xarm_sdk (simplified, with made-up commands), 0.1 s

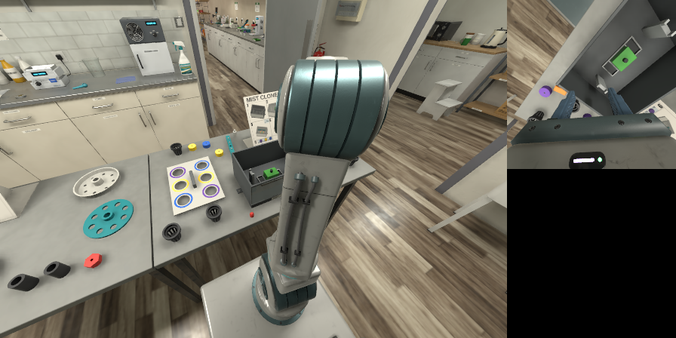R 388 -266 1017, 5 -5 -100, 68 74 0, 62. Base. Camera -3 116 1431, 64 -30 -71, -42 -91 0
arm.set_servo_cartesian([388.0, -265.7, 1017.2, -179.7, 4.2, 137.5])
arm.set_gripper_position(481)
base.move(0.0, 0.0, 0.0)

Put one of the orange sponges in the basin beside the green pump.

arm.set_servo_cartesian([371.1, -310.4, 1022.4, -179.6, 2.5, 121.7])
arm.set_gripper_position(559)
base.move(-0.1, 0.0, 0.0)
